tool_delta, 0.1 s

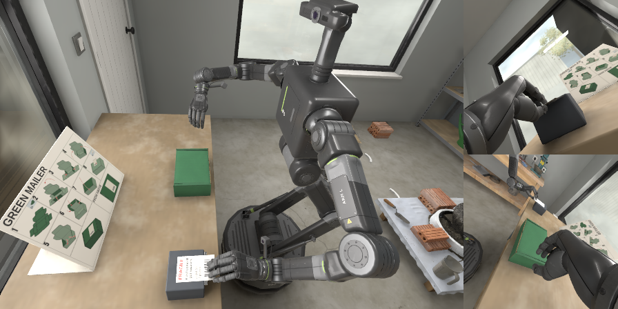R -84 648 941, -1 98 -20, -5 -20 -98, 21, tips 15 29 125, 21 65 126, 4 64 125, -12 65 122, -28 67 109. L 4 744 330, -93 36 -9, 36 93 4, 0, tips 15 -39 124, 21 -51 126, 4 -52 125, -13 -50 122, -28 -49 109. Base. Camera 1624, 6 66 75, 100 -9 0

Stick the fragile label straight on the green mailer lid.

R499500500500500500499i500499499m500500500r500500500l500500500 L500499485500500500500t502486495i499510496m500504499r501503499l500500500 B500500500
